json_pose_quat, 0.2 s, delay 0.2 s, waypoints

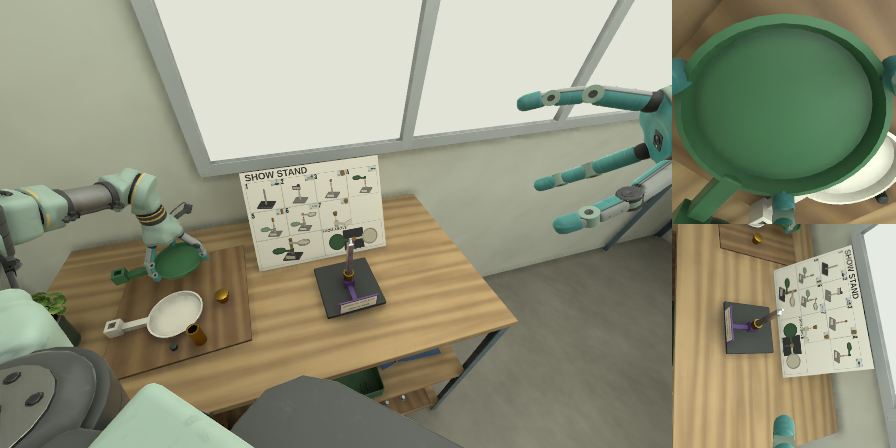R 464 -72 1353, -9 84 -54, 95 24 20, 142, tips 0 -82 147, 71 41 147, -71 41 147. L 363 651 940, 0 0 -100, 51 -86 0, 123, tips 0 71 148, 59 -34 147, -61 -36 147. Base. Head 25 42. Camera 102 38 1519, 67 31 -67, 42 -91 0
{"right": {"position": [0.464, -0.072, 1.353], "rotation": [0.317, -0.503, -0.719, -0.360], "gripper": 0.142, "thumb": [0.000, -0.082, 0.147], "index": [0.071, 0.041, 0.147], "middle": [-0.071, 0.041, 0.147]}, "left": {"position": [0.363, 0.651, 0.940], "rotation": [0.002, 0.964, 0.266, 0.002], "gripper": 0.123, "thumb": [0.000, 0.071, 0.148], "index": [0.059, -0.034, 0.147], "middle": [-0.061, -0.036, 0.147]}, "base": [0.000, 0.000, 0.000], "head": [0.437, 0.732]}

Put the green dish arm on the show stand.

{"right": {"position": [0.465, -0.073, 1.352]}, "left": {"position": [0.386, 0.572, 0.988], "rotation": [0.002, 0.814, 0.581, -0.002], "gripper": 0.109, "thumb": [0.000, 0.041, 0.148], "index": [0.019, -0.012, 0.144], "middle": [-0.021, -0.012, 0.145]}, "head": [0.440, 0.731]}
